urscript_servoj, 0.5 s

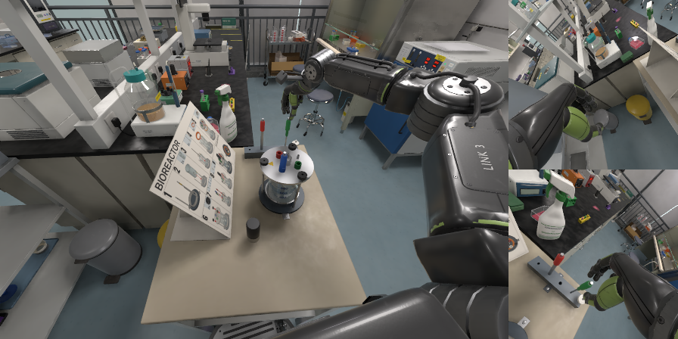R joints 105 40 -110 62 91 -52 24, 682 -311 227, 2 1 -100, 100 1 2, 30, tips 15 24 124, 24 69 126, 7 70 126, -10 40 66, -21 39 59. L joints 94 69 -42 102 81 -109 27, 425 386 425, 0 1 -100, -100 0 0, 32, tips 15 -23 124, 21 -71 125, 4 -70 125, -12 -71 121, -27 -72 109. Torso joints 462. Base. Head -15 46. Camera 102 -20 582, 67 -18 -72, -26 -97 0
servoj([1.8380, 0.6955, -1.9120, 1.0748, 1.5803, -0.8993, 0.4234]) # right
rq_move(175) # right
set_thumb([0.015, 0.024, 0.124]) # right
set_index([0.024, 0.069, 0.126]) # right
set_middle([0.007, 0.070, 0.126]) # right
set_ring([-0.010, 0.040, 0.066]) # right
set_little([-0.021, 0.039, 0.059]) # right
servoj([1.6464, 1.1975, -0.7362, 1.7863, 1.4219, -1.8994, 0.4684]) # left
rq_move(170) # left
set_thumb([0.015, -0.023, 0.124]) # left
set_index([0.021, -0.071, 0.125]) # left
set_middle([0.004, -0.070, 0.125]) # left
set_ring([-0.012, -0.071, 0.121]) # left
set_little([-0.027, -0.072, 0.109]) # left
set_torso([0.462])
set_base([0.000, 0.000, 0.0000])
set_head([-0.2602, 0.8034])

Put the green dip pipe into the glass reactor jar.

servoj([1.7751, 0.6321, -1.8811, 0.9143, 1.6126, -0.8781, 0.3376]) # right
set_thumb([0.015, 0.024, 0.125]) # right
set_little([-0.021, 0.040, 0.059]) # right
servoj([1.6466, 1.1986, -0.7355, 1.7872, 1.4235, -1.9000, 0.4690]) # left
set_thumb([0.016, -0.024, 0.124]) # left
set_little([-0.027, -0.073, 0.109]) # left
set_base([0.000, 0.000, 0.0001])
set_head([-0.2573, 0.8034])
